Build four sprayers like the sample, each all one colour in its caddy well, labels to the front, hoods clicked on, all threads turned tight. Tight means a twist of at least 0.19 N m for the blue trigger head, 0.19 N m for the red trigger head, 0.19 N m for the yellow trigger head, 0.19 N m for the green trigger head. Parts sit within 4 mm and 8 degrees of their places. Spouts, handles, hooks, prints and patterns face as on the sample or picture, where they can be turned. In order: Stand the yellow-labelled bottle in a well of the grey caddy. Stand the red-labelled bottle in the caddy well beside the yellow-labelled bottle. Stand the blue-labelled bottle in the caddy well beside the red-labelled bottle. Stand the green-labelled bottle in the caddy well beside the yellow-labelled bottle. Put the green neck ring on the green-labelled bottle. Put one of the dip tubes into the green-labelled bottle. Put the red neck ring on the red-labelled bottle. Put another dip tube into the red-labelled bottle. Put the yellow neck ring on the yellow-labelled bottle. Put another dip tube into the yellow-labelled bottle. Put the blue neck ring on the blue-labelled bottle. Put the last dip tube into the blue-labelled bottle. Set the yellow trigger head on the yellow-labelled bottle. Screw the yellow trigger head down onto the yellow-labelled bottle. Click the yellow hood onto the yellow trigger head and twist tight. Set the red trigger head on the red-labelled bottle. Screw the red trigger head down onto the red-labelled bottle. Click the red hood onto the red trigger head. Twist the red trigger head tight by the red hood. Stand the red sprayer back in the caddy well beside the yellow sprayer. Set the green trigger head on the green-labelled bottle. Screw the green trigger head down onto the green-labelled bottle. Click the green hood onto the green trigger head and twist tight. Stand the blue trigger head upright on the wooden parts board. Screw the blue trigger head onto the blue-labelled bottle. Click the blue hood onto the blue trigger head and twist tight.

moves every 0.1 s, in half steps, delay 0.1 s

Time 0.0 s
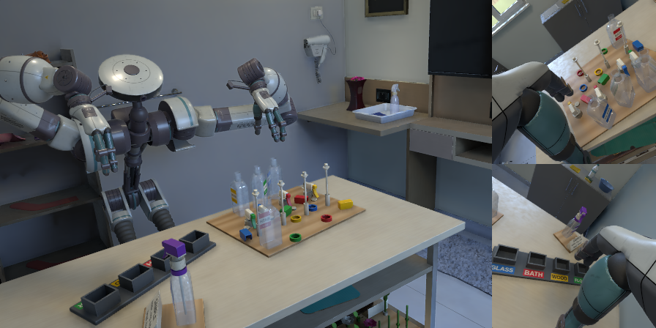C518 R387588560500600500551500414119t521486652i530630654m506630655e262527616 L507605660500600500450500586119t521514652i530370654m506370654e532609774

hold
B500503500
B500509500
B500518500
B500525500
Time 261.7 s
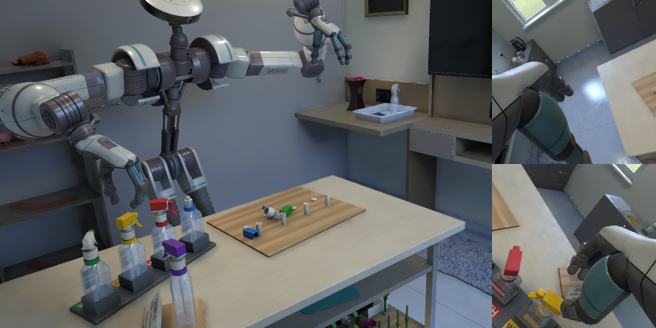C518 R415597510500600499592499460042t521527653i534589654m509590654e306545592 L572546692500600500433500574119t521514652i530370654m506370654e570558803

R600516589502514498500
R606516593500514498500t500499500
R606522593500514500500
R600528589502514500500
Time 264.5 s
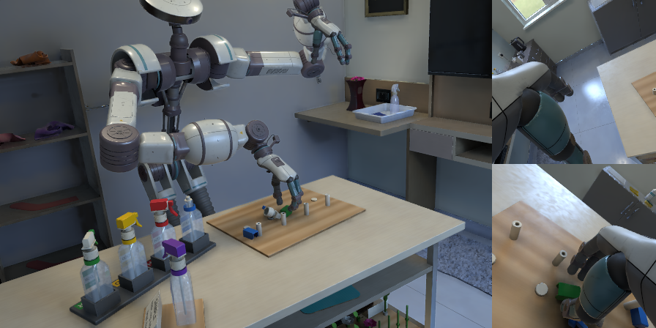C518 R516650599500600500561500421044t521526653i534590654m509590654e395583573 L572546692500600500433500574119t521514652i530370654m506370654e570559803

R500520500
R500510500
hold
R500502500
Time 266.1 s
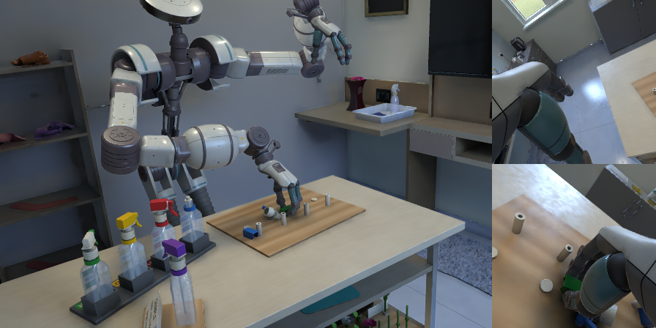C518 R517654599500600501562500421018t523540652i533578654m509579654e395584573 L572546692500600500433500574119t521514652i530370654m506370654e570559803

R500450500t501526490i498485495m499485494
R500422500e504462488
R498408500e502452484
R486404488500498500500e484448484
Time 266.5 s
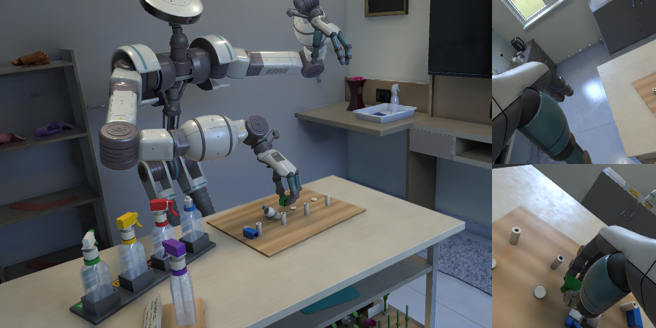C518 R517642599501600501562500421018t523540652i533578654m508579654e395580572 L572546692500600500433500574119t522514652i530370654m506370654e570559803

R469410473500494502500e458448483
R445416451500488502500e424444482
R428424434500484500500e394444485
R416434426502484500500e376448493
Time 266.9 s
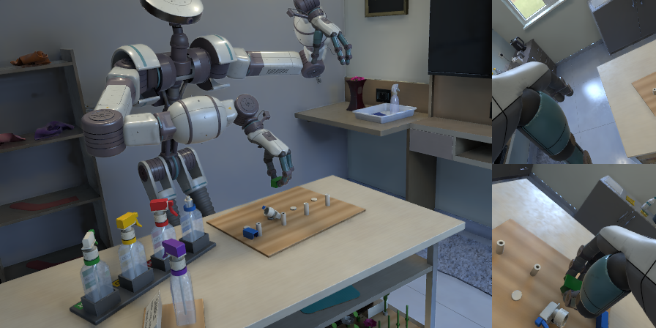C518 R509624592500600500567500425018t523540652i533578654m508579654e387569568 L572546692500600500433500574119t521514652i530370654m506370654e570559803

R410442422502482500500e370454505
R408452418502482500500e368456513
R408460418500482500500t500526490e371460521
R406464416500480500500e377466529
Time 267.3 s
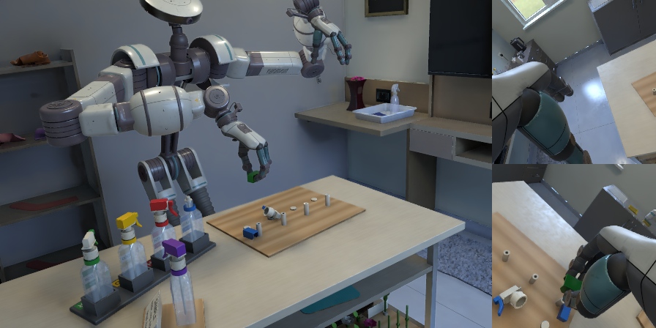C518 R490612576500600500576500434018t523540652i533578654m508579654e360559568 L572546692500600500433500574119t521514652i530370654m506370654e570559803

R406466414502480500500e387464533
R404472414502480502500
R404472414500482500500
R402478414500482500500
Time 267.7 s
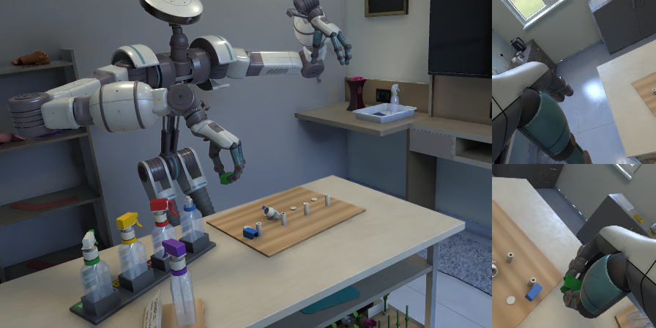C518 R470605558500600500584500446018t522540652i533577654m508579654e336552575 L572546692500600500433500574119t521514652i530370654m506370654e570559803

R402480414502480500500
R404484414502480500500
R404484414500480500500t499526491
R404488414500480502500
